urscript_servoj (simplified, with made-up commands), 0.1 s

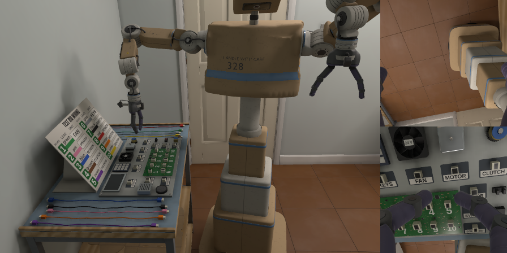R joints 21 99 -50 119 -57 -6 -70, 217 -512 138, 7 2 -100, -100 -3 -7, 24, tips 0 -21 146, 0 20 146. L joints 143 35 -122 104 -83 41 -122, 360 303 416, 0 0 -100, 0 -100 0, 126, tips 0 75 146, 0 -74 147. Torso joints 659. Base. Camera 1364 98 772, -86 -26 -45, -27 96 -5
right: servoj([0.3719, 1.7290, -0.8712, 2.0723, -0.9888, -0.1055, -1.2277])
right: rq_move(206)
right: set_thumb([0.000, -0.021, 0.146])
right: set_index([0.000, 0.020, 0.146])
left: servoj([2.4992, 0.6148, -2.1367, 1.8083, -1.4529, 0.7092, -2.1220])
left: rq_move(0)
left: set_thumb([0.000, 0.075, 0.146])
left: set_index([0.000, -0.074, 0.147])
set_torso([0.659])
set_base([0.000, 0.000, 0.0000])

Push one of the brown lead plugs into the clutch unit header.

right: servoj([0.2955, 1.8021, -0.8416, 2.1043, -0.9840, -0.1604, -1.3368])
right: rq_move(207)
right: set_thumb([0.000, -0.021, 0.147])
right: set_index([0.000, 0.020, 0.147])
left: servoj([2.5014, 0.6138, -2.1369, 1.8060, -1.4548, 0.7116, -2.1244])
set_torso([0.658])
set_base([0.000, 0.000, 0.0007])
